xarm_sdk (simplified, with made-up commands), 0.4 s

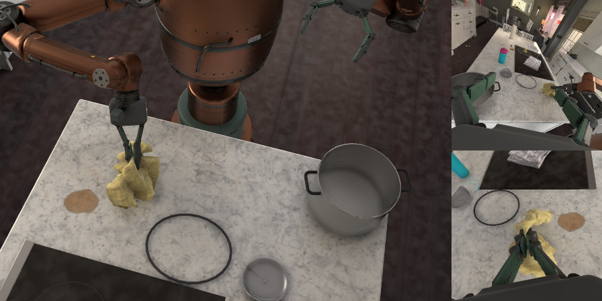R 459 -370 137, 59 -11 -80, -18 -98 0, 2. L 422 159 433, 64 -68 -36, -68 -72 15, 138. Camera 1131 -367 1317, -47 19 -86, 28 96 6
right.set_servo_cartesian([458.6, -369.8, 137.1, -179.9, -37.0, -10.4])
right.set_gripper_position(13)
left.set_servo_cartesian([421.6, 158.7, 433.0, 157.7, -67.2, -22.9])
left.set_gripper_position(850)

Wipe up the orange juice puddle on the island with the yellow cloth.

right.set_servo_cartesian([462.7, -464.5, 127.4, -179.9, -38.0, -30.3])
right.set_gripper_position(27)
left.set_servo_cartesian([421.6, 158.9, 432.8, 157.9, -67.2, -22.9])
